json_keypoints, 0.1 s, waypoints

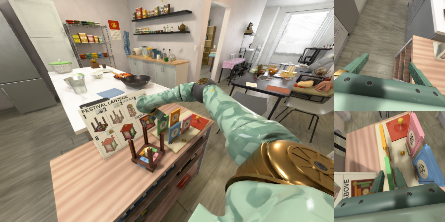R 565 -453 143, 4 -63 -77, -100 0 -6, 29. L 466 372 293, 67 0 -74, 0 -100 1, 110. Base. Head -45 33. Camera 138 -63 573, 59 -59 -54, -71 -71 0
{"right": {"points": [560.1, -377.6, 235.6, 589.8, -453.6, 144.3, 540.9, -453.4, 141.4]}, "left": {"points": [385.4, 372.2, 382.1, 465.9, 306.7, 293.6, 465.6, 436.7, 292.5]}, "base": [0.0, 0.0, 0.000], "head": [-0.783, 0.574]}

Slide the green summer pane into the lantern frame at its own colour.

{"right": {"points": [559.9, -378.2, 236.1, 579.8, -453.7, 143.8, 550.9, -453.3, 141.9]}, "left": {"points": [384.2, 371.9, 381.8, 465.9, 306.2, 294.5, 464.7, 436.2, 292.2]}, "base": [0.2, 0.2, 0.000]}
